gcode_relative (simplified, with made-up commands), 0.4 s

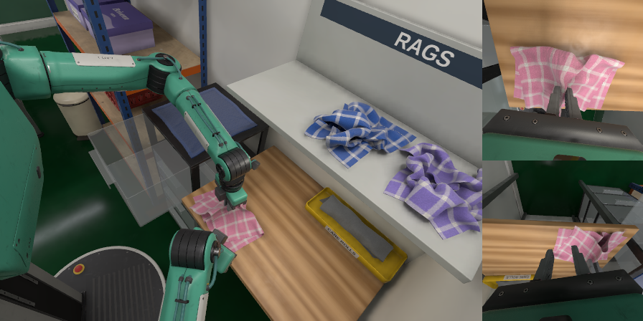R 492 -135 916, 35 24 -90, -57 82 0, 34. L 565 11 870, 0 1 -100, 20 -98 -1, 10. Base. Camera 400 -368 1575, 29 59 -76, 94 -34 9

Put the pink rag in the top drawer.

T2 G91 G1 X-0.2 Y-0.2 Z-23.0 A0.0 B0.0 C0.0 S6.9
